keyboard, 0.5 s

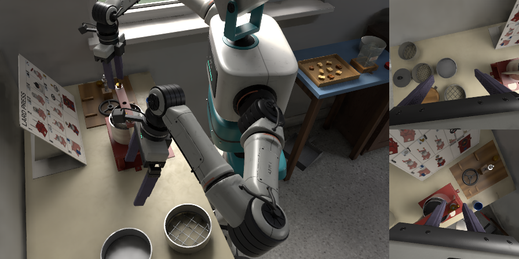R -260 747 953, 0 100 -1, 33 1 94, 52. L -125 685 481, -33 94 -10, -29 0 96, 128. Base. Camera 997, 3 72 69, 100 -4 0

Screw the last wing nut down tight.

R> d9 f5 s5 q50
